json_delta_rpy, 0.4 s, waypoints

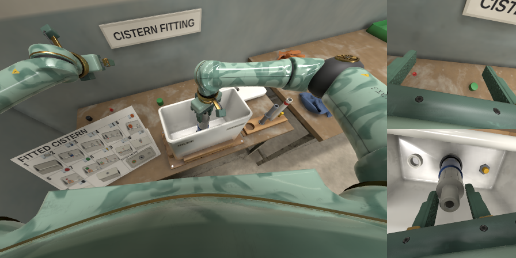R 410 -76 234, 1 0 -100, -58 81 -1, 45. L 588 334 369, 81 13 -57, 16 -99 0, 110. Base. Camera 109 -5 693, 47 -4 -88, -8 -100 0

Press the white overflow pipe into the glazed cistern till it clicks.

{"right": {"position": {"x": -0.5, "y": 0.1, "z": 12.5}, "rotation": {"roll": 0.0, "pitch": -0.1, "yaw": -0.1}}, "left": {"position": {"x": 0.0, "y": -0.2, "z": 0.0}}, "base": {"forward": 0.1, "left": -0.1, "turn_left": 0.0}}
